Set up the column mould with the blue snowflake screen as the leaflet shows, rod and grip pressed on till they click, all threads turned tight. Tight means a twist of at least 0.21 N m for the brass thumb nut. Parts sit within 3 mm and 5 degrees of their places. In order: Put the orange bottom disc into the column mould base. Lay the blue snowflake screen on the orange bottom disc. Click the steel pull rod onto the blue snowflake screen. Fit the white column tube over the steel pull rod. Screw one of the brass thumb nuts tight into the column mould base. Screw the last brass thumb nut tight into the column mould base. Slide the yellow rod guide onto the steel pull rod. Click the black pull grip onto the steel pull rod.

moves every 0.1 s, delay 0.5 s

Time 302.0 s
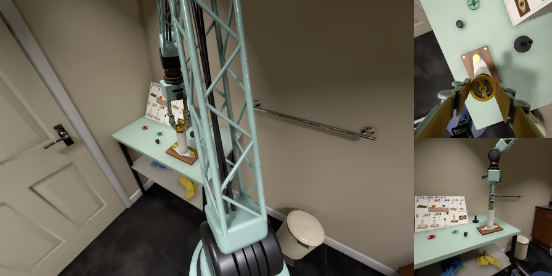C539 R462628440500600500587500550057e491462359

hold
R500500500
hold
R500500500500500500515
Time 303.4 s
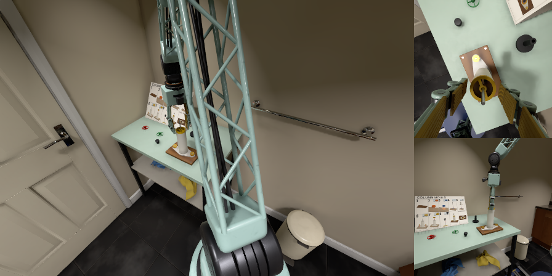C539 R462633440500600501587500550072e490464362

R458521524501500500476
R456526521
R456529519501500501500
R456531517
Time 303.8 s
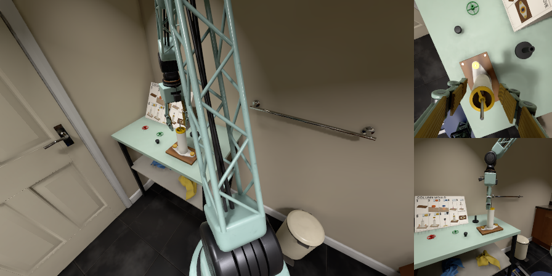C539 R455633449500600500587500549072e486468368

R457532516
R459533513
R462532512
R469530509
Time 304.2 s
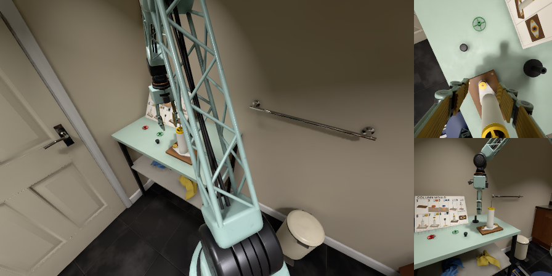C539 R437643458502600499587499549050e473480379

R478526506
R488519503
R495513501
R499506500
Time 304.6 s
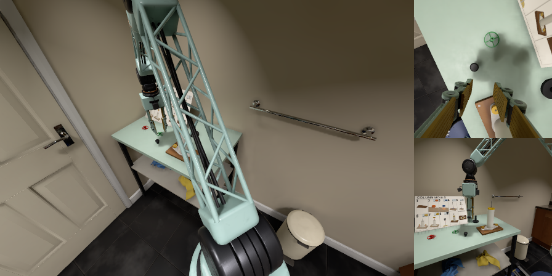C539 R420656464502600499587499549048e461493388

hold
R500501500
hold
R500502500
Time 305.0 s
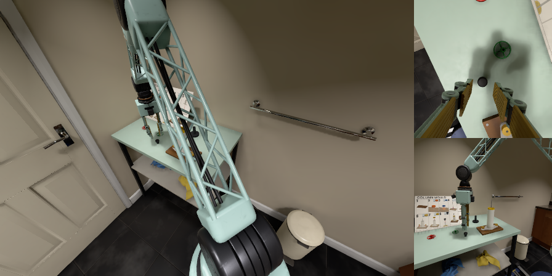C539 R413665465501600499587499549048e456499392

R500508500
R500515500
R500521500
R501523500
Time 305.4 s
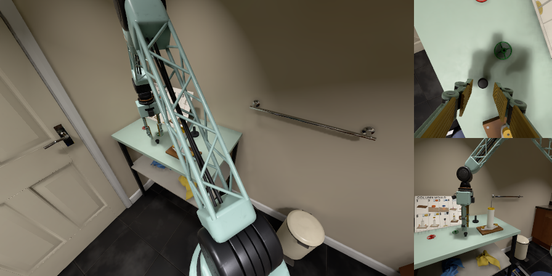C539 R413666466500600500587500549048e456499392

R500519500
R500514500
hold
R500501500
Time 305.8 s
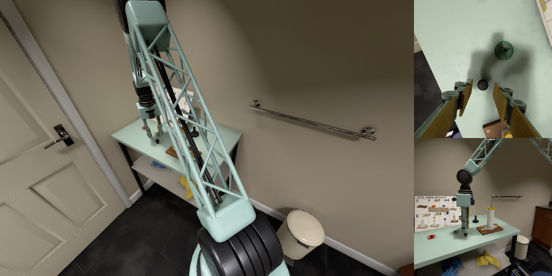C539 R413671466500600500587500549048e454502394

hold
R500500500500500500460
R500500500500500500460
R500500500500500500460
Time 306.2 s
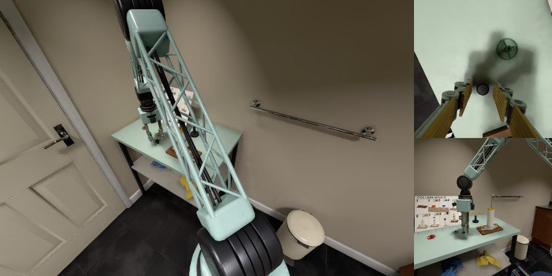C539 R413677466500600500587500549048e453506397

R500500500500500500460
R500500500500500500469
hold
hold
hold
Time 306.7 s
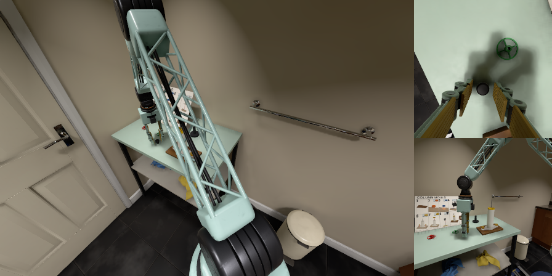C539 R413677466500600500587500549044e453506397

R500491500
R501480500
R504465498
R508457496
R513451493
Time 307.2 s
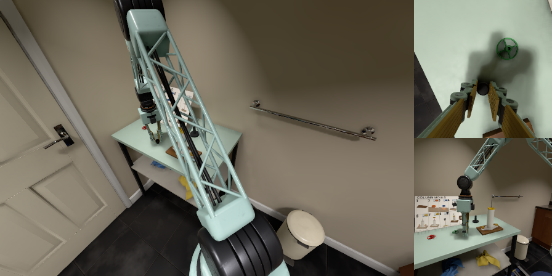C539 R413677466500600500587500549026e453506397

R518450490
R522451488
R524451487
R527454486
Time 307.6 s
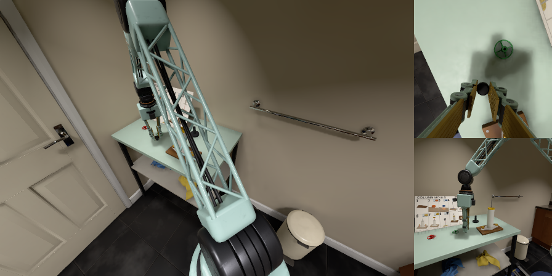C539 R415664465500600501587500549026e457497391

R529455485
R531457483
R532458483
R534460482
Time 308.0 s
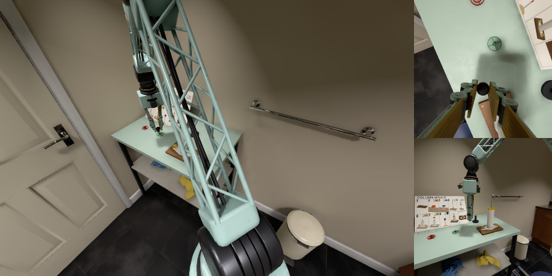C539 R424643460499600502587500549026e467482379

R535462481
R537465481
R537468481
R534475483
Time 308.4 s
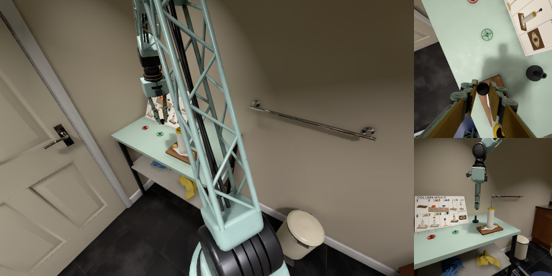C539 R437625454499600502587500549026e479469367

R529483485
R521496489
R514505492
R507511496
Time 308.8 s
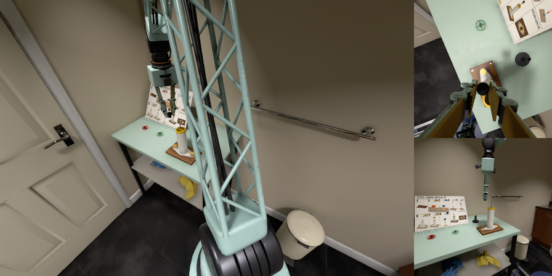C539 R452609446499600502587500549026e490459353

R503511499
R500507500
hold
R500500500
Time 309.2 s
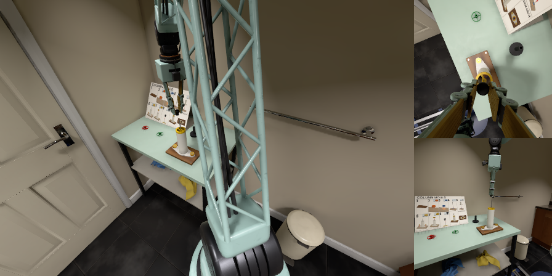C539 R461606441499600501587500549026e495456347

hold
hold
R500501500
R500503500
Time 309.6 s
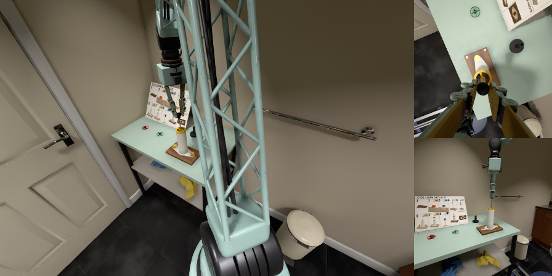C539 R462609440500600500587500549026e495457349

R500504500
R500505500
R500505500
R500505500
R501505500
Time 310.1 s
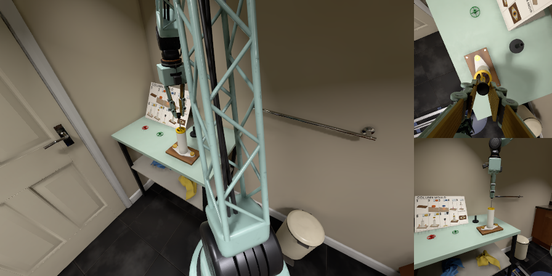C539 R462609440500600500587500549026e495457349

R501505500
R500505500
R500505500
R500505500
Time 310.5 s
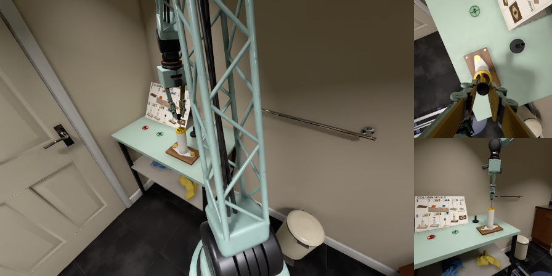C539 R462611440500600500587500549026e494457350

R500505500
R500506500
R500508500
hold
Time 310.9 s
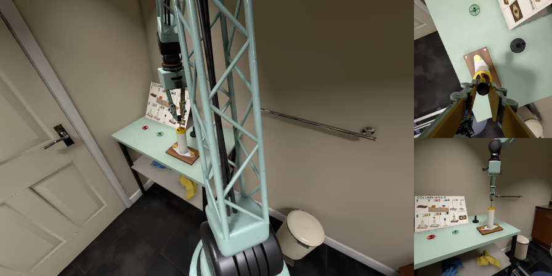C539 R462614440500600500587500549026e494458352

R500500501
R500500500
hold
hold
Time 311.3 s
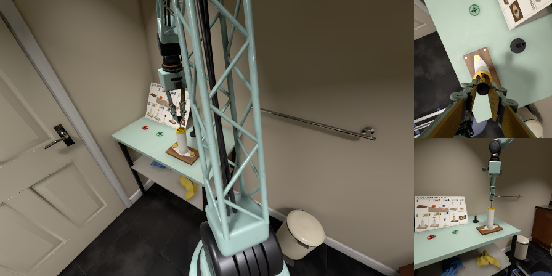C539 R462614440500600501587500549026e494458352

hold
hold
R500500500500500500524
hold
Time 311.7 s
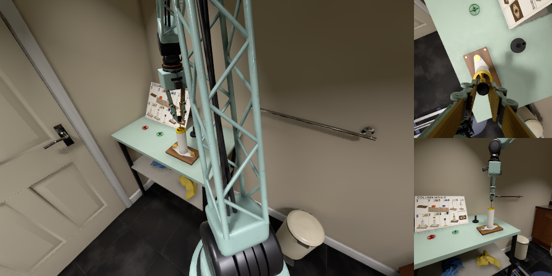C539 R462614440500600500587500549026e494458352

hold
hold
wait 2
R500498500500500500540
R500491500500500500540
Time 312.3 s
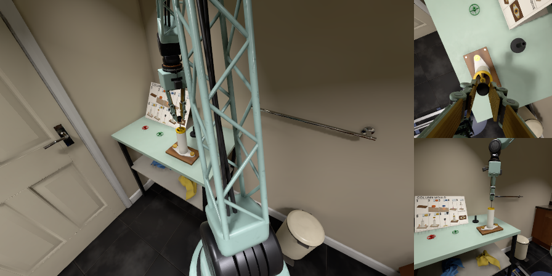C539 R462614440500600500587500549034e494458352

R500481499500500500540
R502468496500500500527
R505461492
R507463488
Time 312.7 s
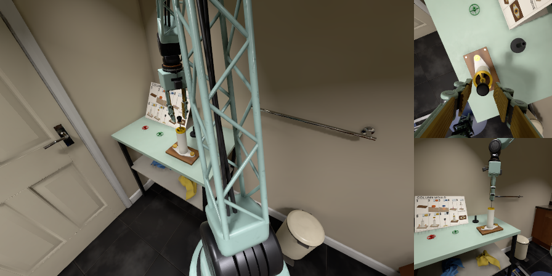C539 R462614440500600500587500549059e494458352

R507470487
R506480489499500500500
R505488492
R502495497
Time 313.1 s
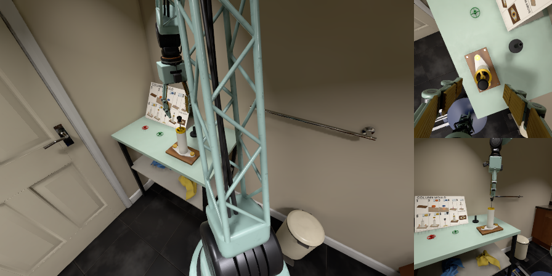C539 R463602439500600501587499549100e497454344

hold
hold
R500500500
hold
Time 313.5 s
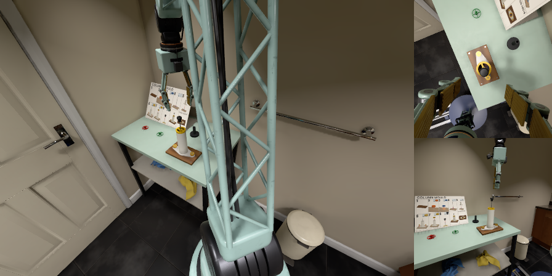C539 R465592434500600501587500549100e500451337

hold
hold
hold
hold
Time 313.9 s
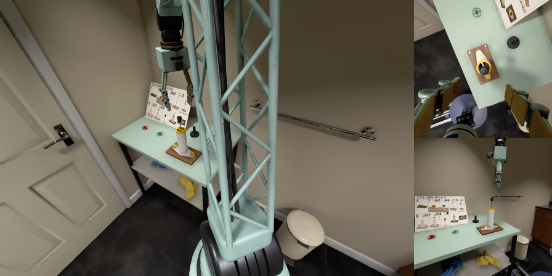C539 R466592434500600500587500549100e500451336

hold
hold
hold
hold
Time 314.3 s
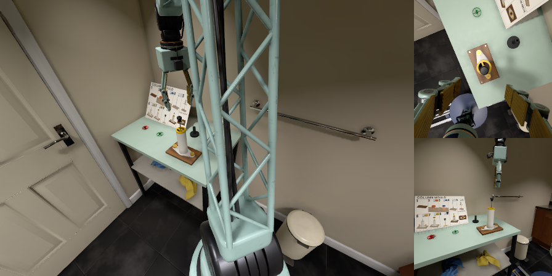C539 R466592434500600500587500549100e500451336

hold
hold
hold
hold
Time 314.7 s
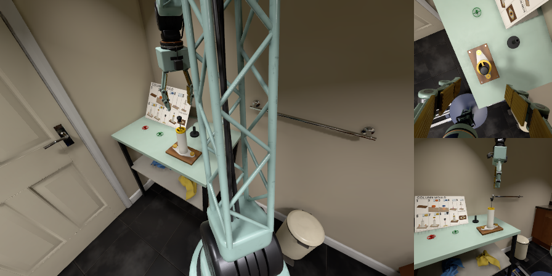C539 R466592434500600500587500549100e500451336

done
